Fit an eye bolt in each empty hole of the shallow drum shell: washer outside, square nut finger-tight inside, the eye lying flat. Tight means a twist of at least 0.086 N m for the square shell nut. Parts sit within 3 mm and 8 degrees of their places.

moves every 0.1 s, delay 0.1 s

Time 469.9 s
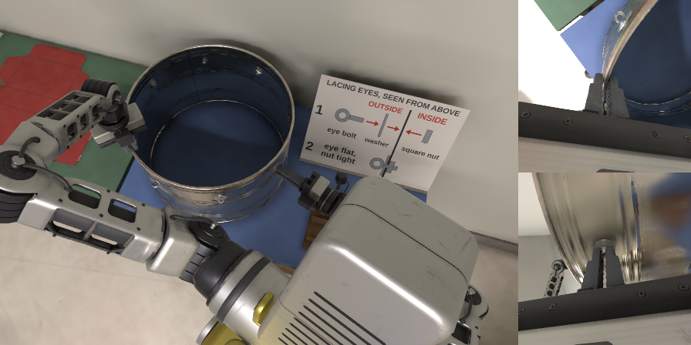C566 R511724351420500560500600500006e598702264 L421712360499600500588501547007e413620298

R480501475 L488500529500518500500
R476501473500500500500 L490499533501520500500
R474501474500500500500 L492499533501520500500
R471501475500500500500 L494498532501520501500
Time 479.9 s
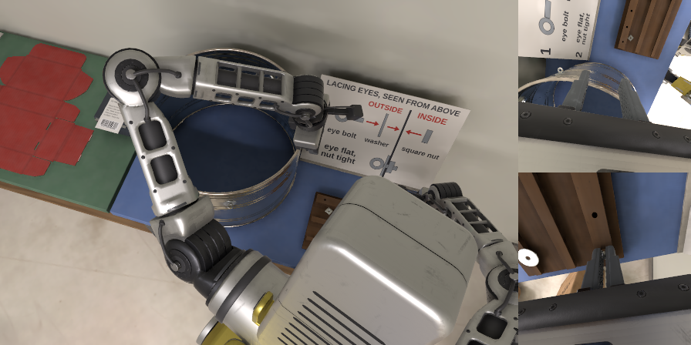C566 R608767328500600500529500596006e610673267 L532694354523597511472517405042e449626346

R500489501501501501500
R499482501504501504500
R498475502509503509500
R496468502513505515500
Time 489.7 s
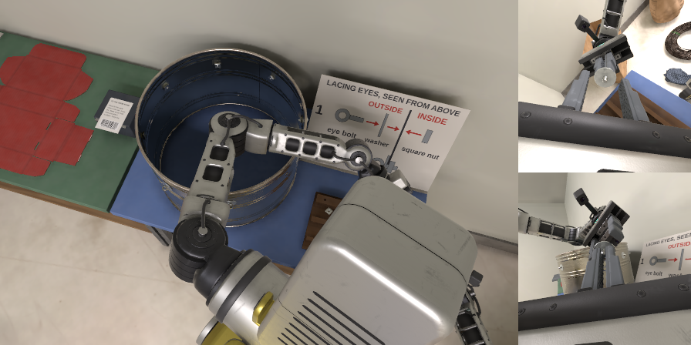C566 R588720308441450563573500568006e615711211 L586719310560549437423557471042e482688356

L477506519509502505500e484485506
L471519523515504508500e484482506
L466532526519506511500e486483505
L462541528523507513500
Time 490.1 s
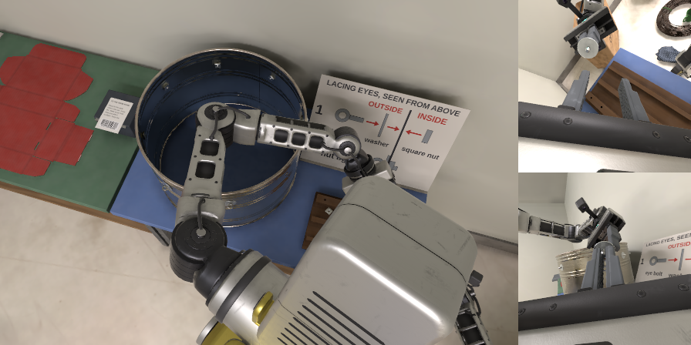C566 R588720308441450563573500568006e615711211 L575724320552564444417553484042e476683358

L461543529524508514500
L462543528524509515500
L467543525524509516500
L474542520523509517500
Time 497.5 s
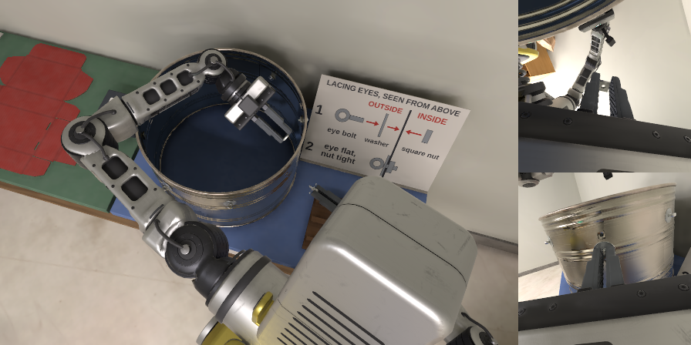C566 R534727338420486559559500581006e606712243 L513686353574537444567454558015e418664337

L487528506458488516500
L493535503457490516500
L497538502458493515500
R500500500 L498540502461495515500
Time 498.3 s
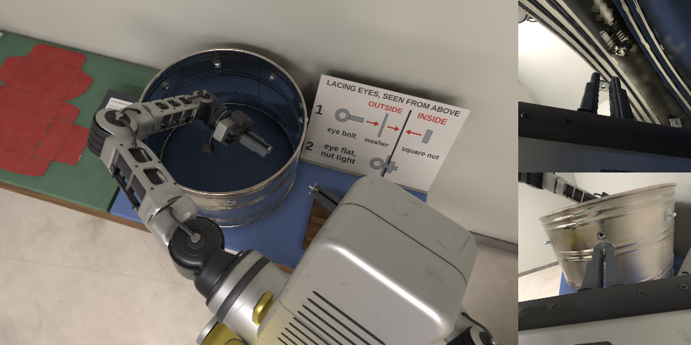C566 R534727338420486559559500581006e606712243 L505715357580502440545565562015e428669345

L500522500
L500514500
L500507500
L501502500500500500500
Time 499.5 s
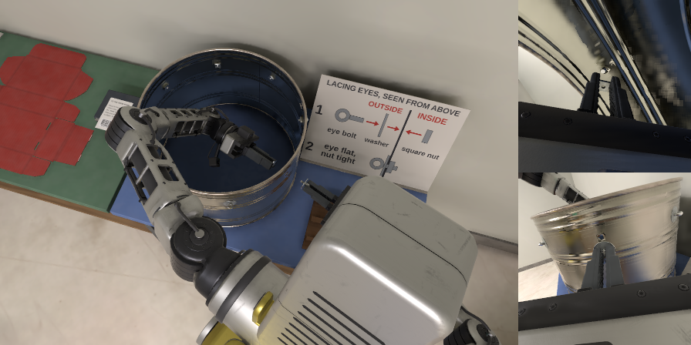C566 R528726342421494560561500580006e605711246 L510725353579500439543570556015e434673349

R485497508497501496500 L510500491500501500500
R492498505 L505500495
hold
hold
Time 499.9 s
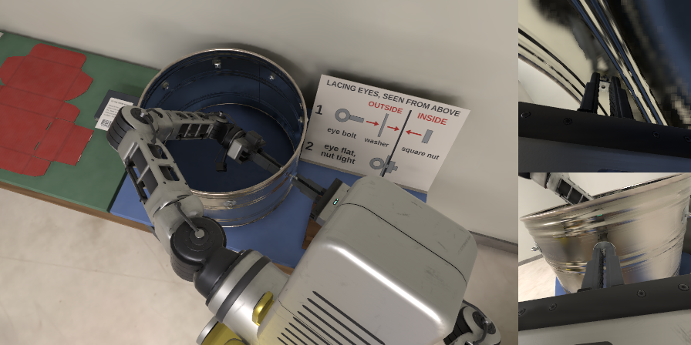C566 R522725345421500562562500579006e604708252 L513725349578500438544570556015e435673349

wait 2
R499499500
R497499501
R495499502
R496500504
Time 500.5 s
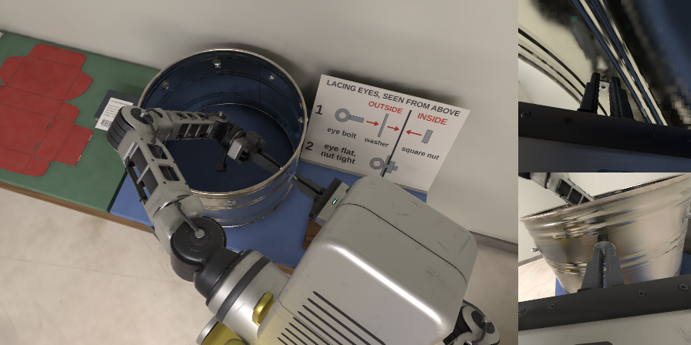C566 R521724345421499561561500579006e603708252 L513725349578500438544570556015e434673349

R496501504
R496500503
R495500503
R495500504
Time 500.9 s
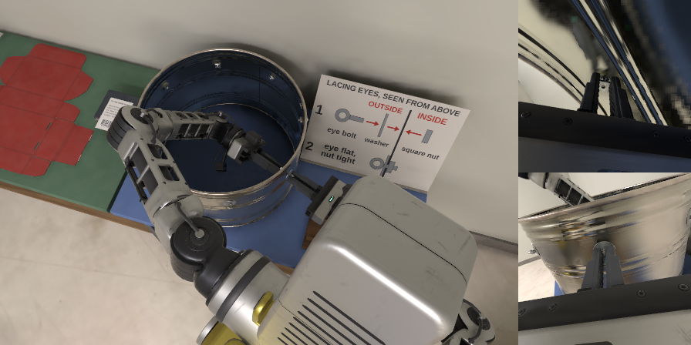C566 R519724347421499561561500579006e602709254 L513725349578500438544570556015e434673349

R496500504
R500500500
hold
hold
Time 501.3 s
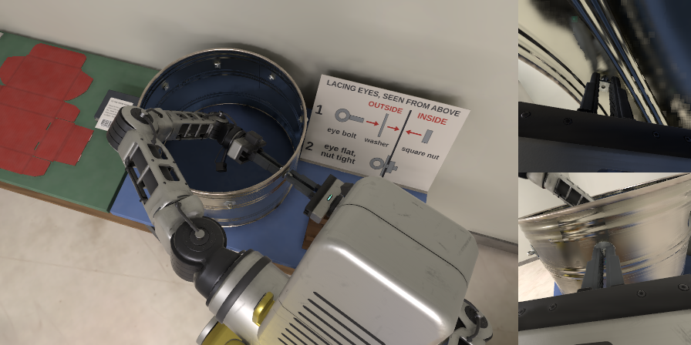C566 R518724347421500562562500579006e601709255 L513725349578500438544570556015e435673349

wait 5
L501500499
L502500498
L503500498
L503500498
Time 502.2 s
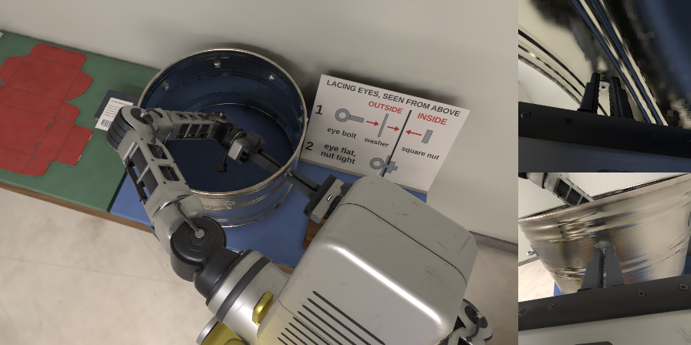C566 R518724347421500561561500579006e601709255 L514725349578500438544570556015e434673349

L503500498
L503500498
L503500498
L503500497
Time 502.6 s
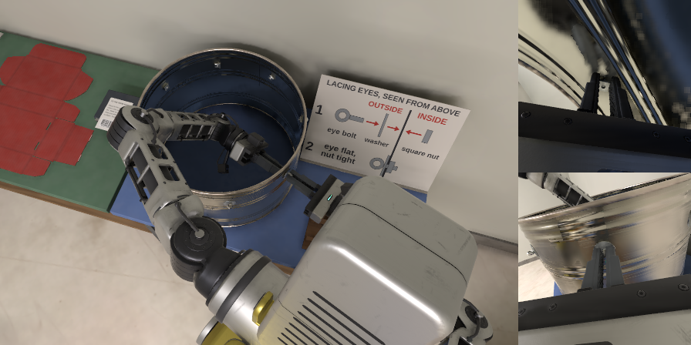C566 R519724347421500562562500579006e601709255 L515726348579500438544570556015e435673349

R500500500 L500500500500500500500
hold
hold
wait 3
R500500500497500502500 L500500500502500498500
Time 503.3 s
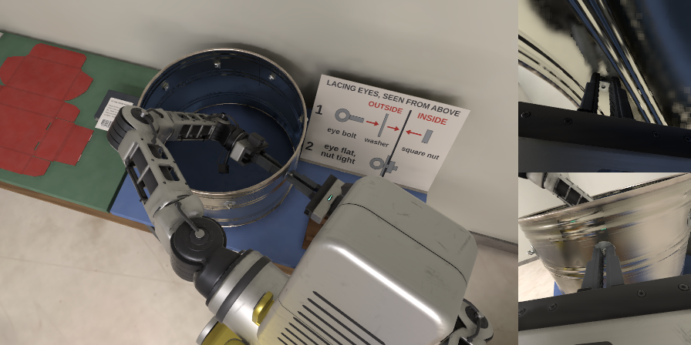C566 R519725347421500561561500579006e601709255 L515726348579500438544570556015e435673349

R500500500481500514500 L501500500515500488500
R500500500464500527500 L502501501529500477500
R500500500457500533500 L502501501535501472500
R499500500456500534500 L502500502536501472500
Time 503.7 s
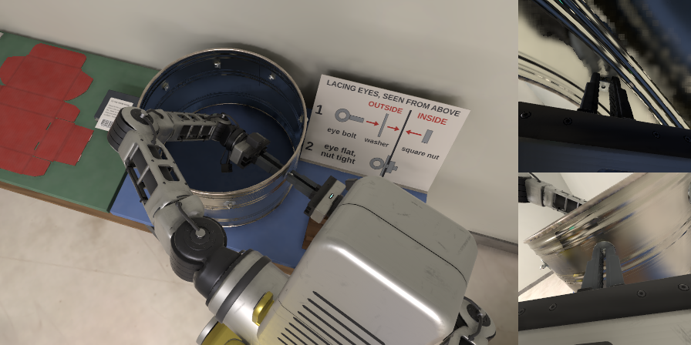C566 R519724347421500561558535574006e602707256 L515726348579500438555547569015e435674349

R500500501455500534500e504486509 L502500502537500472500
R500500501455500534500 L502500502537500471500
R500500501456500533500 L503499502536500471500
R500501501456500533500 L502498501536500472500e500500500
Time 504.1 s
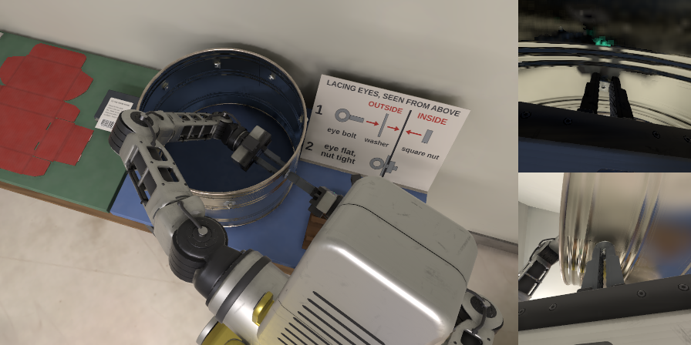C566 R519724347421499562515597520006e604700260 L516726350578500438560470574015e435677349

R499500501455500534500 L502498501536500472500
R500500501455500534500 L502497501536500471500
R500501501455499533500e500482511 L502497500536500471500
R499501501455499533500 L502496500537500472500
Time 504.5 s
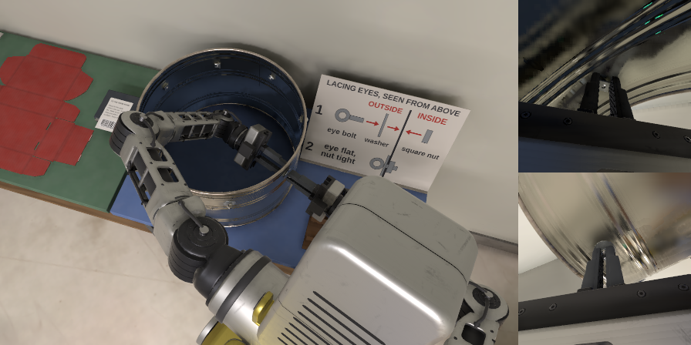C566 R519724347421499562470588463006e604696262 L517725350578501438538421547015e434677349

R499501501455500533500e498484511 L501496500536500472500
R499501501455500533500 L501496499536500471500
R499501501455500533500 L501496499536500471500
R499501500455500533500e497487508 L501496499536501472500
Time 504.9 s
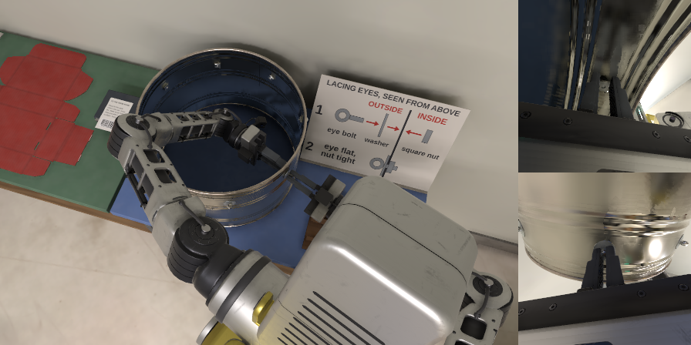C566 R519724347421499561439511422006e604688267 L517724351579501438492401488015e432678347

R499501500455499534500 L500496498536501472500
R499501501455499534500 L500496498537500471500
R499501500455499533500e495488508 L499497498537500471500e497498499
R499501500455499533500 L499497497536500471500
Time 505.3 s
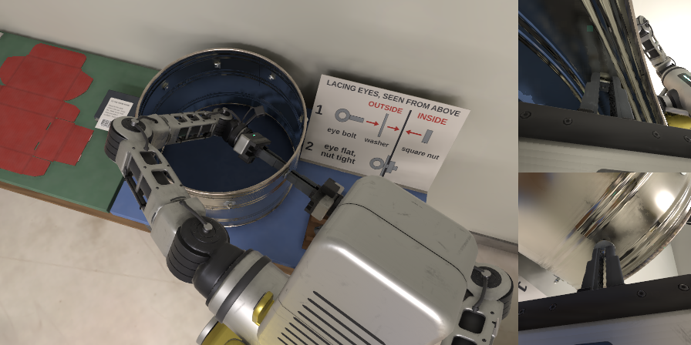C566 R519724347421499562451440437006e603684270 L517723350579501439458427445015e431678346

R499501501455499533500 L499497498536501472500
R499501500458500531500e496493505 L499498497534501474500
R500501499474500519500 L499499498521501483500
R502501498 L499499500
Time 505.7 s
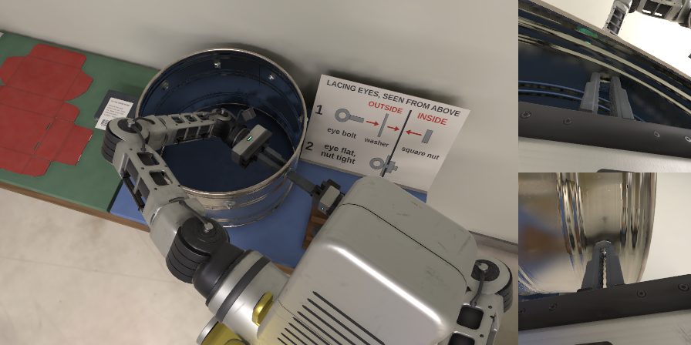C566 R519724348421499562494400492006e601680272 L516722349579501439439487421015e430678345

R502501498499500501500
L499499501500500500500
hold
hold
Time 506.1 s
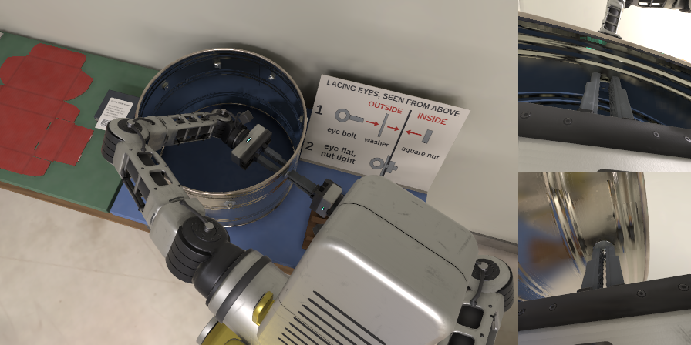C566 R519724347422499562501400500006e601680272 L516722349579501439439496421015e430678345

hold
L500500500500500500500
hold
hold
hold
L500500500
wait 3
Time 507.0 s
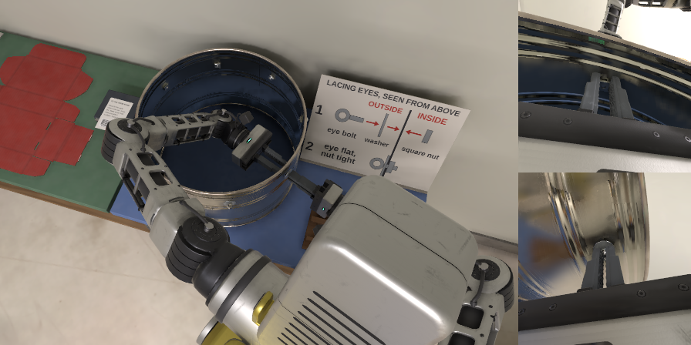C566 R519724347421499562501400499006e602680272 L517722349579501439439496421015e430678345

hold
R498501501 L499499501500500500514
R497501502 L498499502499500500500
L498499502
R499499501503500497500 L499500501497500502500
R499499500519500485500 L501501501481500514500
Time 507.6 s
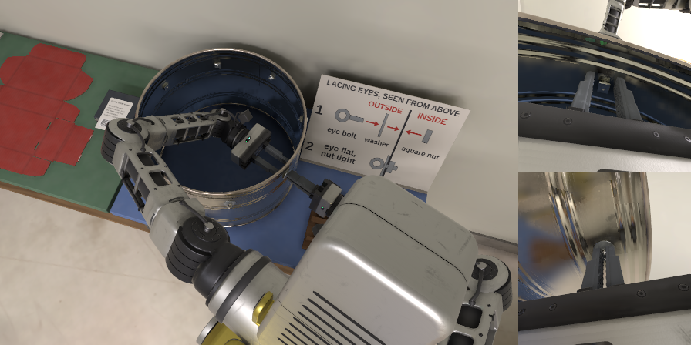C566 R519725347421499562500400500006e601680272 L516722349579501439439495421029e430678345

R499499500537500472500e502505497 L501502502464500527500
R499500500545500466500 L501503502457500533500
R500499501546500465500 L501503501455500535500
R500499501546500465500e503509495 L501503501455500535500
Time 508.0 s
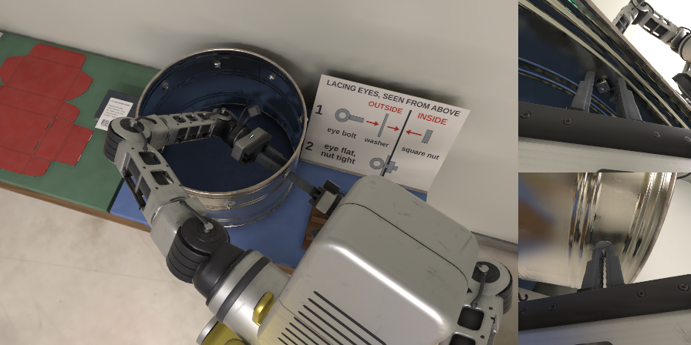C566 R518724347421500562461423449006e602684270 L516723350579501438454434441029e431678346

R500500501546500465500 L500503501455499535500
R499500500546500465500 L500503500455499535500e503496503
R499500500546500465500 L500502499455500534500
R499500500546500465500e501512493 L499502499456500534500
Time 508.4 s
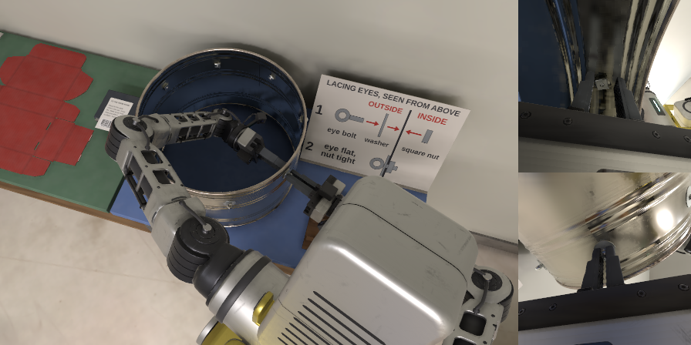C566 R519724347421500561439490421006e603687268 L517724350579501438495400492029e432677347

R499500500547500465500 L498502499456500534500
R500500501547501465500 L499501499455500534500
R500500501546501466500e500515492 L499501498455500535500
R500500500546500465500 L499499499455500535500
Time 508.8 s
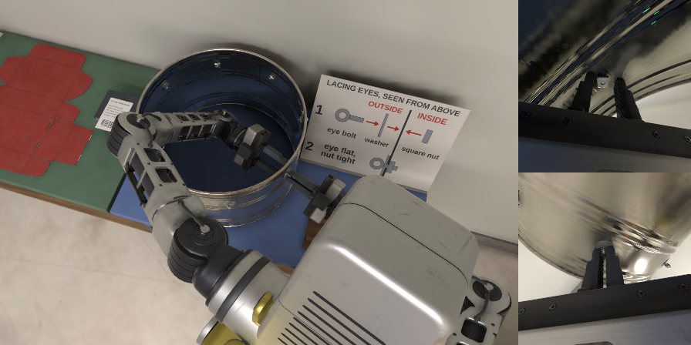C566 R518724347421500561456571444006e604694264 L516725350578500438543428554029e433676348

R500500500546500465500 L499499500455499534500
R500500501546501466500 L500499499456500534500e503494503
R500500501546501466500 L500499499455500535500
R500500501546500465500 L500499500455500535500
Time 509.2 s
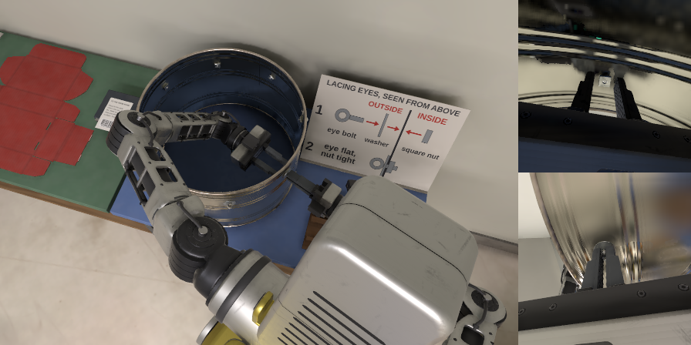C566 R518725347421500561506600508006e604700260 L516724349578500438562506578029e434675349

R500500501543500467500 L499500500458500532500
R500500501527501480500 L500499500474500519500
L500500500491500507500
hold
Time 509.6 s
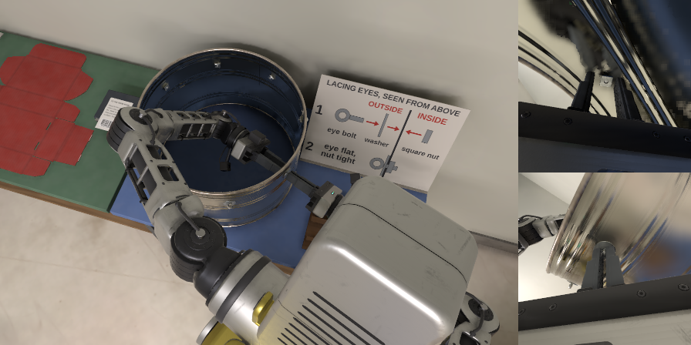C566 R518725347421500562546567559006e602705257 L516724349578500438544570556029e434674349

hold
hold
L500500500500500499471
hold
R500500501 L500499500
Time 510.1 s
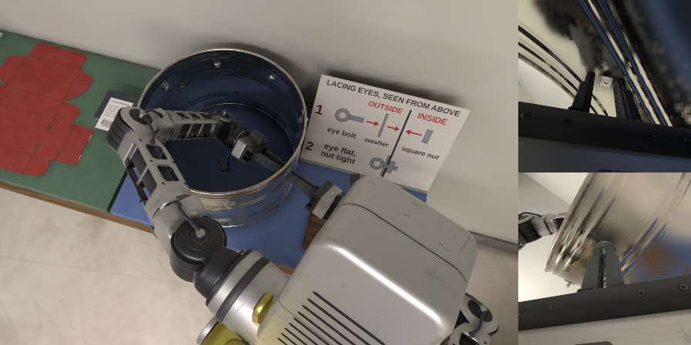C566 R518724347421499561545567559006e602705257 L516724349579499438544570556015e435674349

hold
R500501500496500503500 L500500499503500498500
R500501500480500515500e502491505 L500500499519500486500
R500500500463500528500 L500500499536500472500
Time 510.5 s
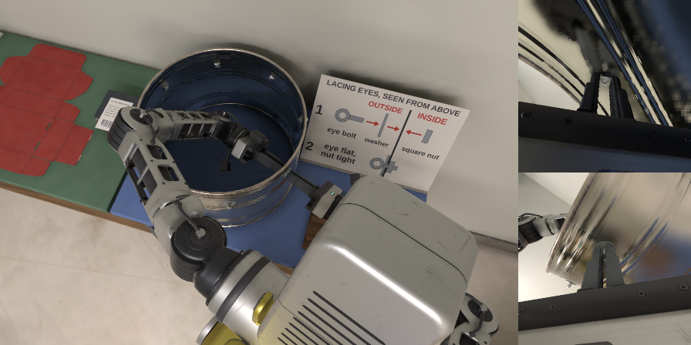C566 R518724347421499561544569558006e602705257 L516724349579500438545569557015e434674349

R500500501455500533500 L500500500544500466500
R500501501454500534500 L500500500545500466500
R500500501454500535500 L500499500545500466500
R500500500453500535500e502484510 L500500500544500466500e499501500
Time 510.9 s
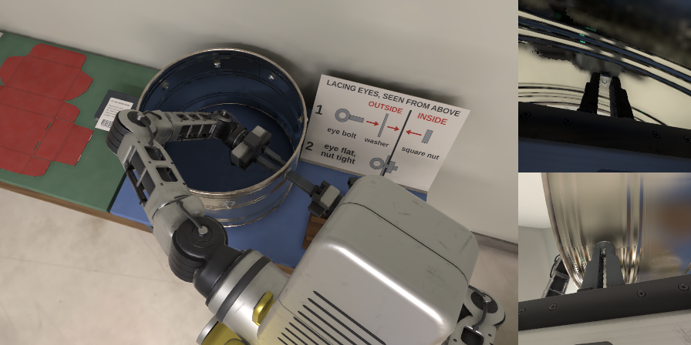C566 R518724347421499561495600494006e604698261 L516724349578501438562489578015e433675348

R500501501453500534500 L501500500544500465500
R500501501454500534500 L501499500545500465500
R500501500454500535500 L501499500545500465500
R500501500453500535500e498485510 L501499500545500465500
